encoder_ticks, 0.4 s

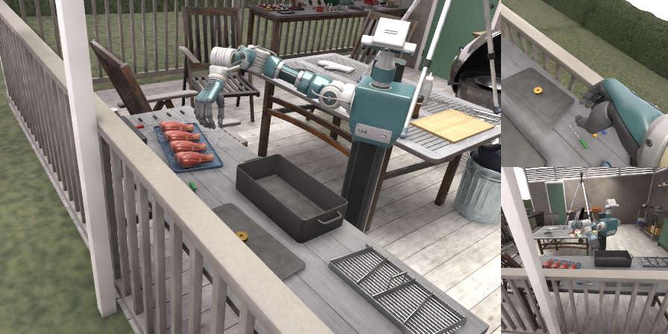R joints 4 103 10 94 106 -60 22, 511 -440 304, 10 29 -95, 98 -20 5, 24, tips 15 27 124, 21 66 125, 4 66 125, -12 67 122, -27 69 109. Torso joints 626. Base. Camera 1641 147 888, -80 -32 -50, -41 91 8
2097,3216,2162,3113,3257,1361,2303,24,15,27,124,21,66,125,4,66,125,-12,67,122,-27,69,109,626,0,0,2048

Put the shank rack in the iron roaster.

2112,3108,2082,3048,3326,1428,2263,25,15,27,124,21,66,126,4,66,125,-12,67,122,-27,69,109,625,0,0,2048
